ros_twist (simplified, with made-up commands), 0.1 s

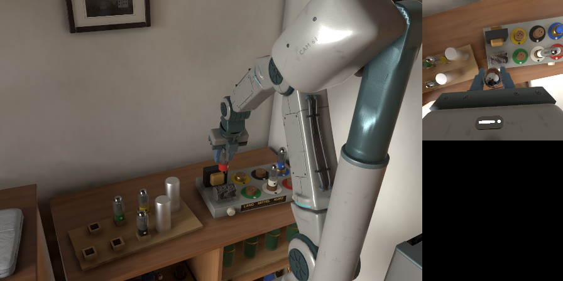R 590 -92 238, 34 -7 -94, -20 -98 0, 35. Base. Camera -322 501 921, 74 -44 -50, -50 -87 3

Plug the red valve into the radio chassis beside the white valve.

twist: {linear: {x: -0.010, y: -0.246, z: 0.010}, angular: {x: -0.01, y: -0.04, z: -0.55}}
gripper: {position: 0.000}
cmd_vel: {linear: {x: 0.000, y: 0.000}, angular: {z: 0.00}}
